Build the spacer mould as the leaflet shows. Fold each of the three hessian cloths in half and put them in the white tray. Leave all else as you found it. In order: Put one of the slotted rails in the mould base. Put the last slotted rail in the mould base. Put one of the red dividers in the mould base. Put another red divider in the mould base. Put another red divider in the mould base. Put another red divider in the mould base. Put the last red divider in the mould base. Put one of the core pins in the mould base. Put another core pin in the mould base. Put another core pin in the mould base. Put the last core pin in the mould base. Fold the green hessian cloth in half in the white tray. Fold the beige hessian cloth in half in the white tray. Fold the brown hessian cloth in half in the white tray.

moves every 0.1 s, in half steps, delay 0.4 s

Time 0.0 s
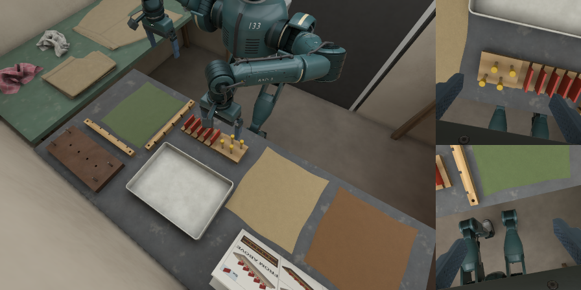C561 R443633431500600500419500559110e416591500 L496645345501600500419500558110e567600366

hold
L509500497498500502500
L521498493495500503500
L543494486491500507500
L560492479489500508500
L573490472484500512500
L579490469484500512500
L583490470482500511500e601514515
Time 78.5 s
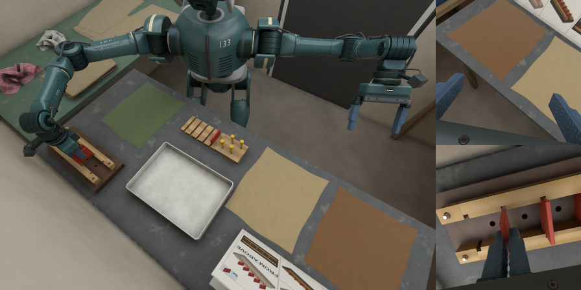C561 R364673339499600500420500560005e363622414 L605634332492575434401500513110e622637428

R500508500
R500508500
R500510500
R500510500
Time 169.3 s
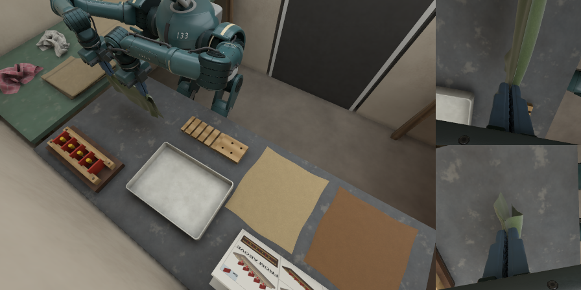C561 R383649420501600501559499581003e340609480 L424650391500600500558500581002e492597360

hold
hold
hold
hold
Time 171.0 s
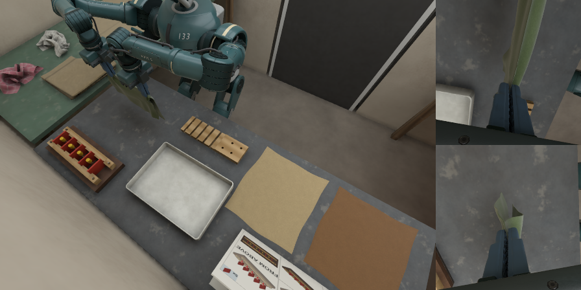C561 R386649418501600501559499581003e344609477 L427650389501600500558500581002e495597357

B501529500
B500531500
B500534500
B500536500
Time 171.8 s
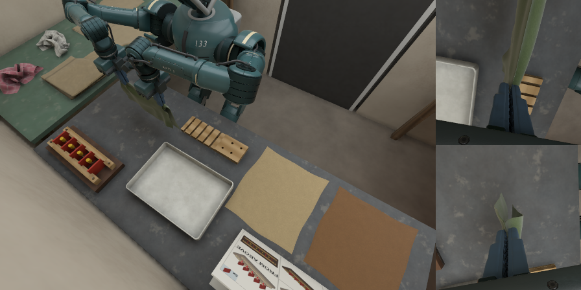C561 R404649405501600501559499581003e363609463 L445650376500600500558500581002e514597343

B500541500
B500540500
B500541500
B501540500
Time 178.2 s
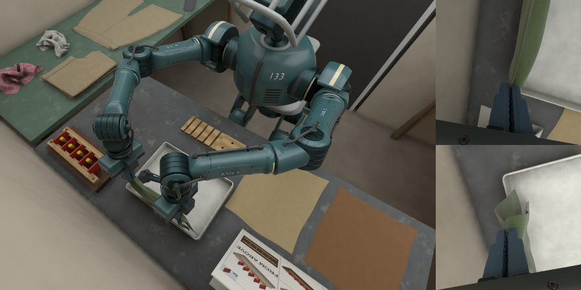C561 R423653308485597479556526579003e430615394 L464654279485597479557526578002e545609307

R512518514498500502500 L510516514e520496491
R511514518498500502500 L514514516498500502500
R513512518498500502500 L513512518497500504500
R513510520498500502500 L513510520
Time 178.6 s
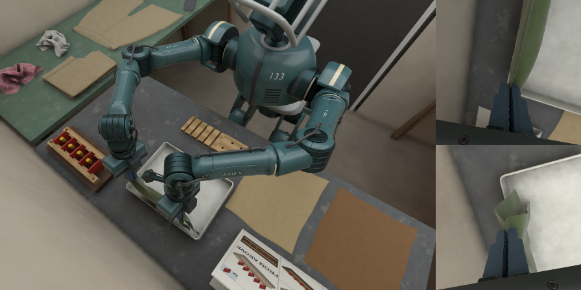C561 R424656309484596477556528578003e428616395 L465657280484596478556527578002e547610306

R515510520498500502500 L513510520498500502500
R513512520498500502500 L515512520498500502500
R513512518498500502500 L515512520498500502500
R513512518498500502500 L515512518498500502500
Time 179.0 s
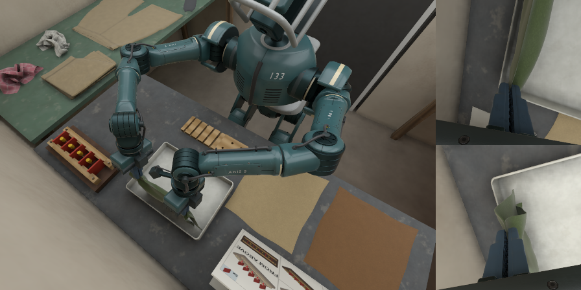C561 R427659313482595476556530577003e426617399 L468660284482595476555530578002e551609304

R515512518498500502500 L513514518
R513514520498500502500 L513514518498500502500
R513514518498500502500 L513514518
R513516518 L511514518498500502500
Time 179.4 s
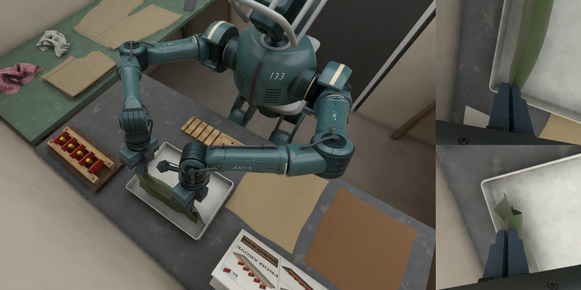C561 R430662317481595474555532577003e423618404 L471662288481595474555532577002e556609302

R513516518498500500500 L511516518498500502500
R511518518498500502500e494500515 L512518516e510494499
R511518518 L512518516498500502500e508494499
R512516516 L511518518
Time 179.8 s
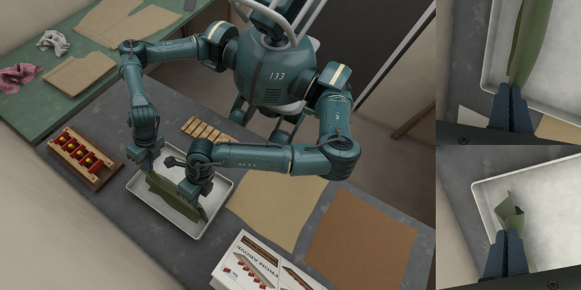C561 R433664321480594472555534576003e422619407 L473665292480594473554534577002e559609300

R512518516498500502500 L511518518498500502500
R512518516 L512518516
R512518516 L512518516498500502500
R512518516498500500500 L512518514
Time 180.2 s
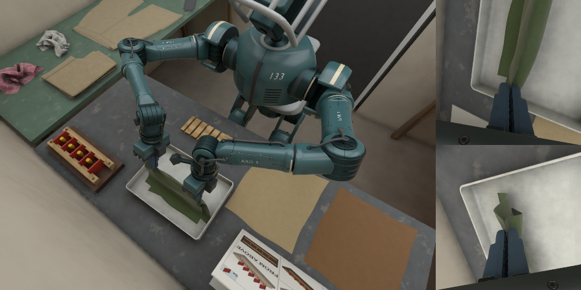C561 R435668325479593471555536576003e420619410 L476669295479593471554536576002e561608300

R512520516498500502500 L512520516498500500500
R512520516 L512520516498500500500
R512520516498500502500 L510520516498500502500
R510520516 L510520514498500502500
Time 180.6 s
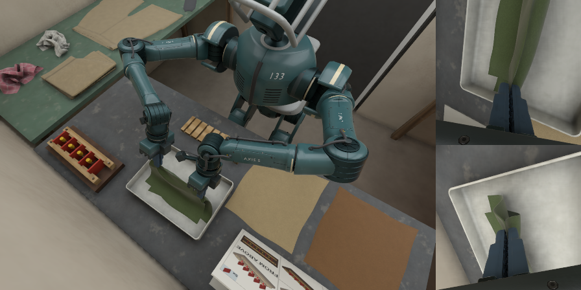C561 R438672328478593469554538575003e419621413 L478673299478593470554537576002e563609299

R510520516 L510520514498500502500
R510520514500500502500 L512520514498500502500
R512520514498500502500 L512520516
R512518514 L512520516498500502500
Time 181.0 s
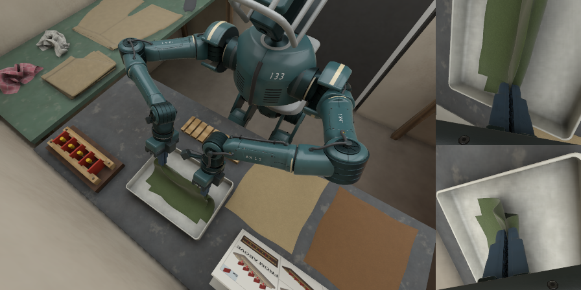C561 R440677331477592468554539574003e418623416 L481677303478592468553539575002e563610298

R510520516498500502500 L510520514
R510520516 L510520514
R510522516 L510520514
R510520514 L510520516498500502500e496500501
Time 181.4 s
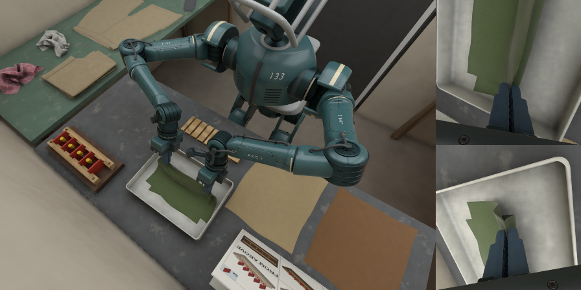C561 R443681334476591467554541574003e418625417 L483681306476591467553540575002e564611298

R510520514 L510520514
R510518512498500500500 L508518513
R508516511 L509516509
R505512509 L507512507
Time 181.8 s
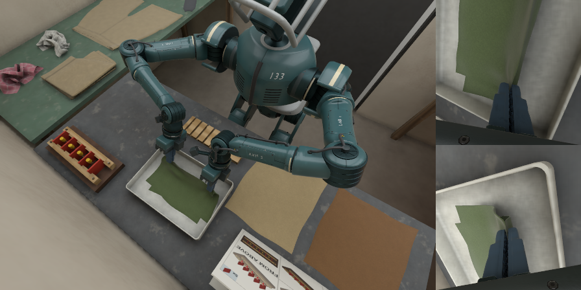C561 R444685337476591466553542574003e417626418 L485685308476591467553541574002e564612297

R503508507500500502500 L503508505
L502504502
hold
hold
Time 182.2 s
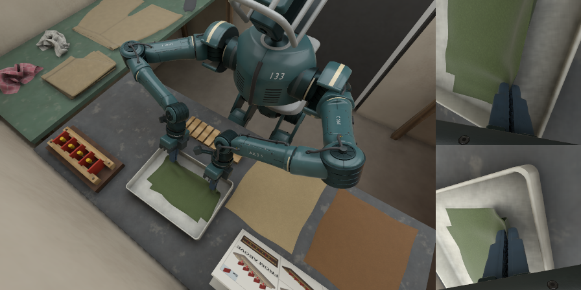C561 R446688340476591466553542573003e417628419 L487689311475591466553542574002e563613297

hold
R500500500500500500521 L500500500500500500522
hold
hold
hold
